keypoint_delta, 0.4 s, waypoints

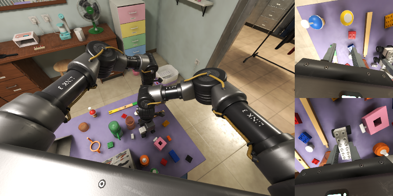R -4 665 281, 0 100 0, 44 0 -90, 31. L 1 631 488, 0 100 0, 13 0 -99, 46. Base. Camera 750, 0 80 60, 100 0 0

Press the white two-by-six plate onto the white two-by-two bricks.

R495514497514499472487499527 L500500500 B500500500
